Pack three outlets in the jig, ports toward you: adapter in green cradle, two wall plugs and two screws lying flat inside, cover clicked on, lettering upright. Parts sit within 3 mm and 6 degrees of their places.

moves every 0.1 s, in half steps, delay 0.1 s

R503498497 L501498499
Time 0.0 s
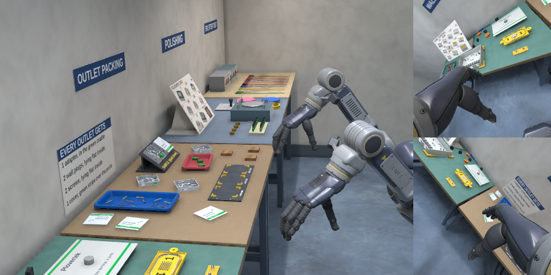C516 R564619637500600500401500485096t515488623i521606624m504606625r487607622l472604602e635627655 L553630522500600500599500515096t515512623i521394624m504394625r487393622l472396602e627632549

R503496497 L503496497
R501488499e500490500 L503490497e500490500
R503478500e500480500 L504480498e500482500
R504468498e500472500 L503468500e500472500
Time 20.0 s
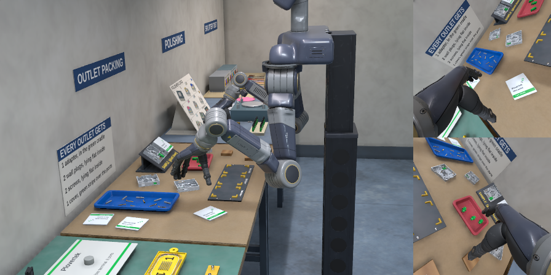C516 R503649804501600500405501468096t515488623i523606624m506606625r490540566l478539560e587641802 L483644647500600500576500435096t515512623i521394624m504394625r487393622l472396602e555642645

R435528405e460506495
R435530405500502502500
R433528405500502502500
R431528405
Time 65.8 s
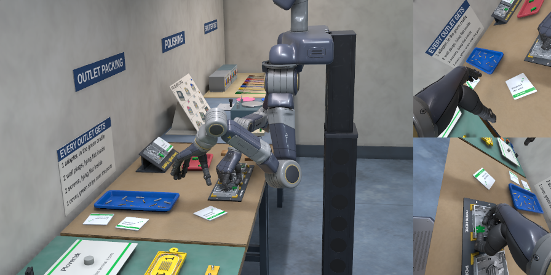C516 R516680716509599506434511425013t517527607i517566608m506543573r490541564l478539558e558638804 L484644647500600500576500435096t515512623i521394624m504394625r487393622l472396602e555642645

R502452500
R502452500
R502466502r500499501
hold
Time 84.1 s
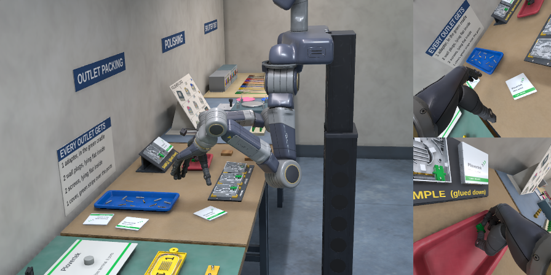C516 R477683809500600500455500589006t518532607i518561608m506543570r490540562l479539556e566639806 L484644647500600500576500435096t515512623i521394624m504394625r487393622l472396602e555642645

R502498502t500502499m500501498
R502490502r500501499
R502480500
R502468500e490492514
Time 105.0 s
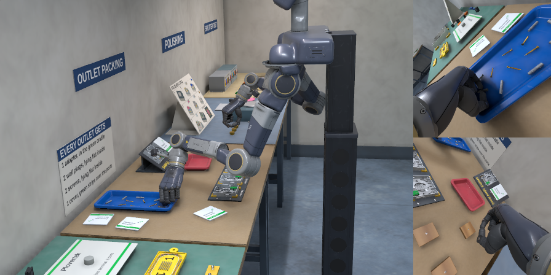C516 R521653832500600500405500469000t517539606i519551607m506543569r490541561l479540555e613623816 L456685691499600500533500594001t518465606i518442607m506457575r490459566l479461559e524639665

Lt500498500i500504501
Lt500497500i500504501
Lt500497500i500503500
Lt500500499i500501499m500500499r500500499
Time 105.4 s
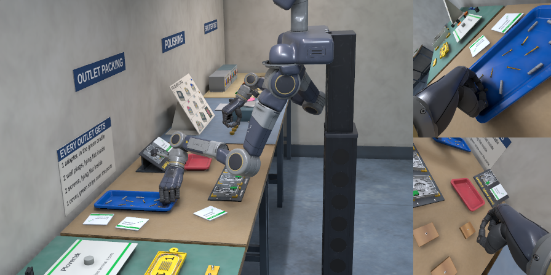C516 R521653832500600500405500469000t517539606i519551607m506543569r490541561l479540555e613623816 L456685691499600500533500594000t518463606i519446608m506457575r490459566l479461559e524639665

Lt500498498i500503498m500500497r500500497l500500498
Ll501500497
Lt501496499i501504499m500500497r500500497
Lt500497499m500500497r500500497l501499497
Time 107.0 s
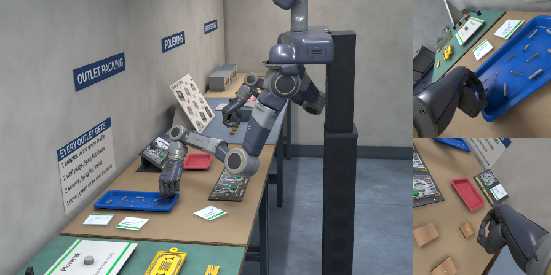C516 R521653832500600500405500469000t517539606i519551607m506543569r490541561l479540555e613623816 L456679691500600500533500594000t517463606i519447608m506455564r490458557l478459552e523638665

Ri500499499
hold
hold
L504498497
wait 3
L513478502502510500500t501497499i501505497
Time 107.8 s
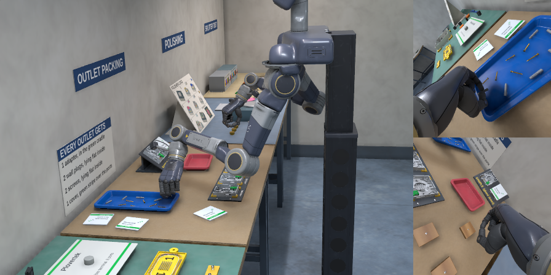C516 R521653832500600500405500469000t517539606i519551607m506543569r490541561l479540555e613623816 L456678691499600500533500594000t517463606i519447608m506455564r490458557l478459552e523638665

L530460506504526499500e524510479
L561474513510552500500
L587494520514572499500
L588498522512574498500
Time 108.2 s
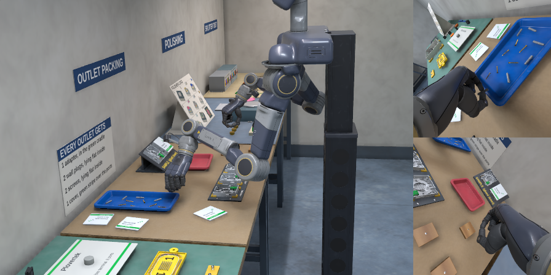C516 R521653832500600500405500469000t517539606i519551607m506543569r490541561l479540555e613623816 L468673694501600507565494576000t518463606i519448608m506455564r490458557l478459552e541644660

L574498523510566498500
L568498524511564496500
L578498526511572494500e650480593
L590500525511580492500e630466571
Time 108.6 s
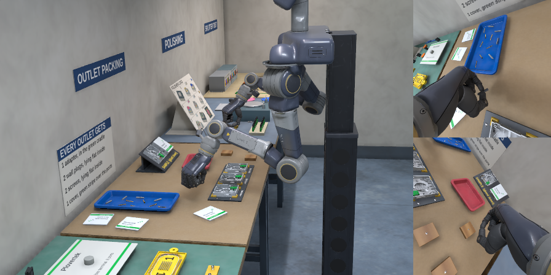C516 R521653832500600500405500469000t517539606i519551607m506543569r490541561l479540555e613623816 L483673699508599513591487540000t518463606i519448608m506455564r490458557l478459552e566647671

L598504524508586490500
L598502524506588489500
Ri500498499 L597500528506586487500
L589506528504580487500
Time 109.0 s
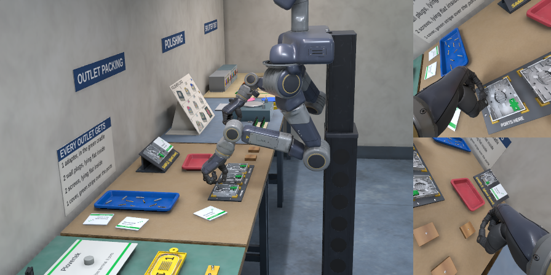C516 R521653832500600500405500469000t517539606i519551607m506543569r490541561l479540555e613623816 L504673705523597508595479478000t518463606i519448608m506455564r490458557l478459552e589639681

L563524520502558489500
L537538511501534494500
L517536505501516496500
L506524499
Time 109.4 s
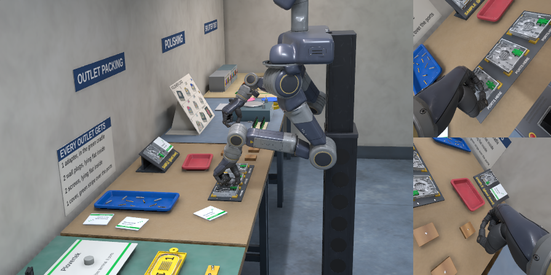C516 R521653832500600500405500469000t517539606i519551607m506543569r490541561l479540555e613623816 L517679709531595500578474444000t518463606i519448608m506455564r490458557l478459552e594637679

L502512498500500500500
hold
hold
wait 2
L499500496
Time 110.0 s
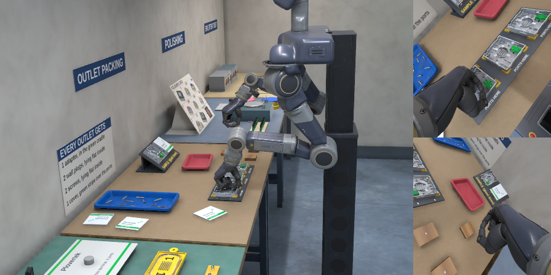C516 R521653832500600500405500469000t517539606i519551607m506543569r490541561l479540555e613623816 L517681709531595499578474444000t518463606i519448608m506455564r490458557l478459552e594637679

hold
hold
hold
Lt500498499i501502498
Lt500501500i500501500
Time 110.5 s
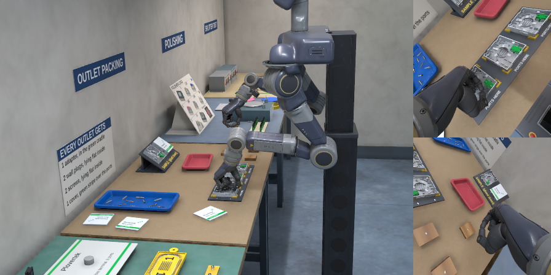C516 R521653832500600500405500469000t517539606i519551607m506543569r490541561l479540555e613623816 L516681709531595499578474444000t518463606i519448608m506455564r490458557l478459552e594637679

Lt500502500i500498500
Lt500503500i499497500
Lt500504500i499495500
Lt500502500i499494500m500499503r500501504l500501502
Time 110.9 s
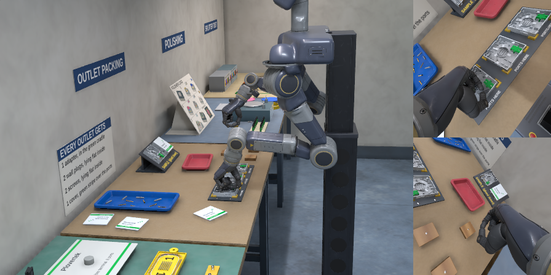C516 R521653832500600500405500469000t517539606i519551607m506543569r490541561l479540555e613623816 L516681709531595499578474444001t518466606i519444608m506455564r490458557l478459552e594637679

Lm500500504l501503503
Lm500501504l501502504
L500484498i500499500m500503505r500500502l501502503
L496456499m500502505r500500502l500500502
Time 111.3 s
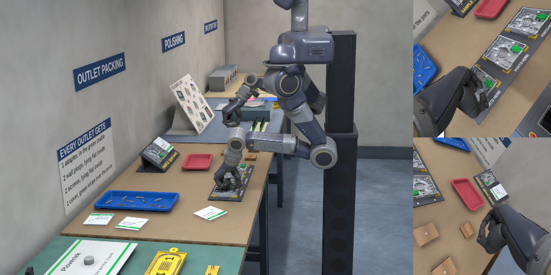C516 R521653832500600500405500469000t517539606i519551607m506543569r490541561l479540555e613623816 L517680709531595499578474444004t518467606i518440608m506456568r490459561l479461556e594637679

L471452497500500502500t500501500i500498500r500500502l500500502
L430474495501498506500r500500502
L399494493500496508500m500499502r500500502l501500502
L387500493500496510500r500500502
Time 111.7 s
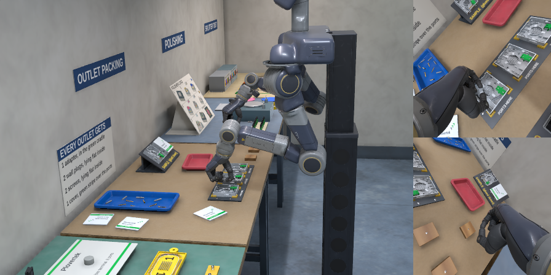C516 R521653832499600500405499469000t517539606i519551607m506543569r490541561l479540555e613623816 L506673709528596500580477444005t518467606i518438608m506458573r490459564l478461558e584642677

L387500495502496510500
L391500495502494510500
L393498494500494510500
L391498494500496512500
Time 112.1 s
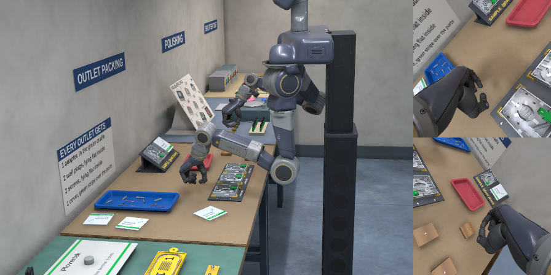C516 R521653832500600500405500469000t517539606i519551607m506543569r490541561l479540555e613623816 L481673708521598500583482447005t518468606i518438608m507457574r490459565l479461559e560647668

L391500496500496512500e408486467
L391500494500494512500r500501501
L391500493500494512500
L391500496500496512500
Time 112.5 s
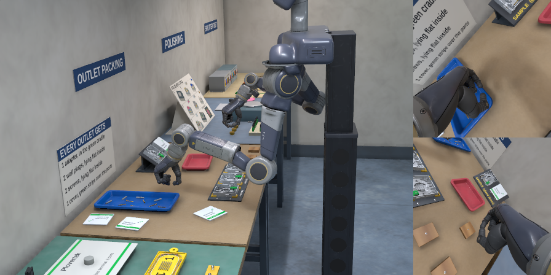C516 R521653832500600500405500469000t517539606i519551607m506543569r490541561l479540555e613623816 L456673707514599500586488450005t518468606i518438608m507457574r490460566l479461559e539644661

L391500496500496510500
L389500497500494512500
L391500496500494512500
L397502495500494512500
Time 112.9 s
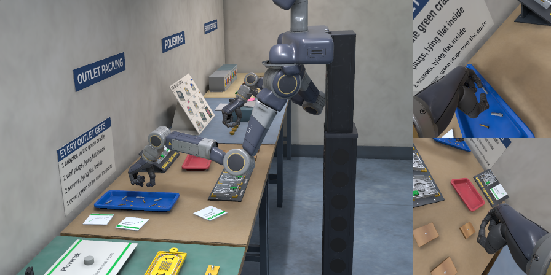C516 R521653832500600500405500469000t517539606i519551607m506543569r490541561l479540555e614623816 L428674706506600500589495454005t518468606i518438608m507457574r490460566l479461559e517634661

L411502495500496510500
L432500497500498508500
L459500498499498506500
hold
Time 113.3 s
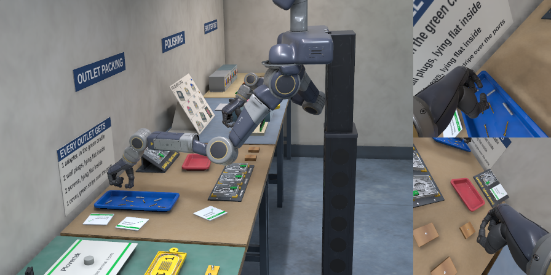C516 R521653832500600500405500469000t517539606i519551607m506543569r490541561l479540555e614623816 L412674706501600500590499456005t518468606i518438608m507457574r490460566l479461559e507627663

hold
L504500499
hold
L504512501
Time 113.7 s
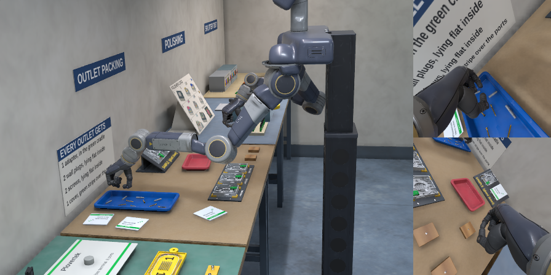C516 R521653832500600500405500469000t517539606i519551607m506543569r490541561l479540555e614623816 L411674706500600500590500456005t518468606i518438608m507457574r490460566l479461559e506626664

L509532502500498500500
L511542504500496500500
L509542502
L504532499
